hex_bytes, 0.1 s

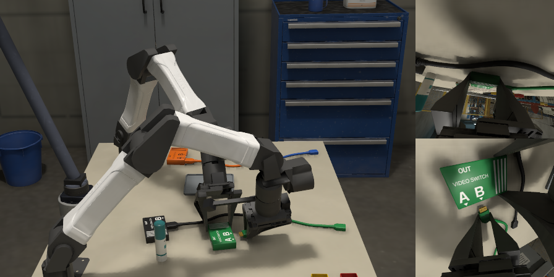R 81 736 1117, 2 90 43, -18 -42 89, 21. L 10 743 1155, 10 75 -65, 99 1 16, 55. Camera 756, -1 40 92, 100 2 0

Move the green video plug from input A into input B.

8587F2819808825838DC0800800800800800800683
